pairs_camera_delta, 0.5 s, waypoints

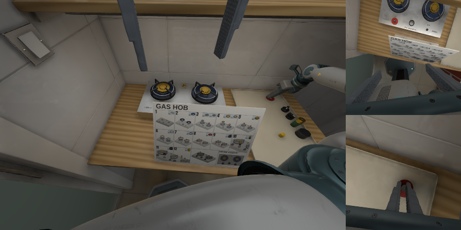R 683 -133 803, -3 28 96, 100 -8 5, 14. L 18 -102 194, 1 60 80, 96 -22 16, 128. Base. Camera 589, 0 -60 -80

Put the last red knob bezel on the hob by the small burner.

R: position x=-4 y=-4 z=-10 rotation rx=-6.8 ry=+0.4 rz=-0.3 grip=+49 | L: position x=+0 y=+0 z=+0 rotation rx=+0.1 ry=+0.0 rz=+0.0 | base forward=+0 left=+0 turn_left=+0.0
